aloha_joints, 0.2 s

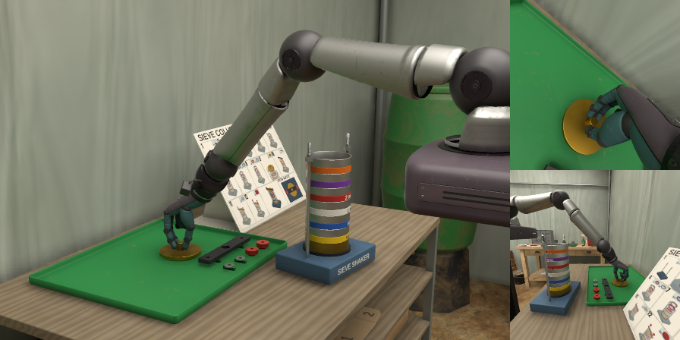R joints 8 84 -7 52 55 12 -57, 757 -95 36, 0 0 -100, 100 0 0, 11, tips 15 33 125, 24 59 126, 6 58 126, -10 40 65, -21 39 59. Torso joints 845. Base. Camera -113 1058 551, 48 -84 -23, -87 -50 0
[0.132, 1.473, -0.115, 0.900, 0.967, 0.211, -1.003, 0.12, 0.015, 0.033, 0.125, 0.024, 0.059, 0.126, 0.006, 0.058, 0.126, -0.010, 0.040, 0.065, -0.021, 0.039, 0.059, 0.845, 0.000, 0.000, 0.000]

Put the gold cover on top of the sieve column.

[0.133, 1.471, -0.115, 0.901, 0.967, 0.212, -1.002, 0.00, 0.016, 0.047, 0.121, 0.023, 0.053, 0.124, 0.006, 0.054, 0.123, -0.010, 0.040, 0.063, -0.020, 0.039, 0.056, 0.845, 0.000, 0.000, 0.000]
